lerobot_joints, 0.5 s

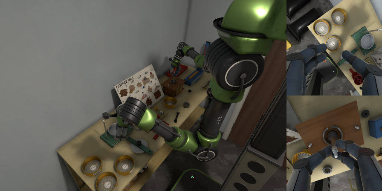R joints 27 31 60 35 -97 79, 611 -435 977, 1 -8 -100, -26 -96 8, 0, tips 0 -10 145, 12 11 147, -12 1 143. L joints 42 -5 138 45 -104 115, 401 396 1157, 26 15 -95, 75 -65 10, 30, tips 0 24 146, 12 -23 147, -12 -23 147. Torso joints 791. Base. Camera -14 707 1765, 51 -59 -62, -76 -65 -1
{"right_j1.pos": 27.4, "right_j2.pos": 31.5, "right_j3.pos": 60.3, "right_j4.pos": 35.4, "right_j5.pos": -97.1, "right_j6.pos": 79.4, "right_grip.pos": 0, "right_thumb_x.pos": 0.0, "right_thumb_y.pos": -10.3, "right_thumb_z.pos": 144.8, "right_index_x.pos": 11.5, "right_index_y.pos": 11.0, "right_index_z.pos": 147.4, "right_middle_x.pos": -11.5, "right_middle_y.pos": 1.0, "right_middle_z.pos": 143.5, "left_j1.pos": 42.3, "left_j2.pos": -5.1, "left_j3.pos": 138.2, "left_j4.pos": 44.9, "left_j5.pos": -103.6, "left_j6.pos": 114.6, "left_grip.pos": 24, "left_thumb_x.pos": 0.0, "left_thumb_y.pos": 24.2, "left_thumb_z.pos": 145.6, "left_index_x.pos": 11.5, "left_index_y.pos": -22.9, "left_index_z.pos": 146.7, "left_middle_x.pos": -11.5, "left_middle_y.pos": -23.0, "left_middle_z.pos": 146.8, "t1.pos": 791.5, "forward.pos": 0.0, "left.pos": 0.0, "turn_left.pos": 0.0}

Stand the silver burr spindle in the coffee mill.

{"right_j1.pos": 27.4, "right_j2.pos": 31.5, "right_j3.pos": 60.2, "right_j4.pos": 35.4, "right_j5.pos": -97.0, "right_j6.pos": 79.4, "right_grip.pos": 19, "right_thumb_x.pos": 0.0, "right_thumb_y.pos": -24.6, "right_thumb_z.pos": 144.9, "right_index_x.pos": 11.5, "right_index_y.pos": 24.4, "right_index_z.pos": 146.6, "right_middle_x.pos": -11.5, "right_middle_y.pos": 19.3, "right_middle_z.pos": 144.9, "left_j1.pos": 42.3, "left_j2.pos": -5.0, "left_j3.pos": 138.2, "left_j4.pos": 44.9, "left_j5.pos": -103.6, "left_j6.pos": 114.6, "left_grip.pos": 24, "left_thumb_x.pos": 0.0, "left_thumb_y.pos": 24.6, "left_thumb_z.pos": 146.0, "left_index_x.pos": 11.5, "left_index_y.pos": -22.5, "left_index_z.pos": 146.4, "left_middle_x.pos": -11.5, "left_middle_y.pos": -23.1, "left_middle_z.pos": 146.8, "t1.pos": 791.4, "forward.pos": 0.0, "left.pos": 0.1, "turn_left.pos": 0.0}
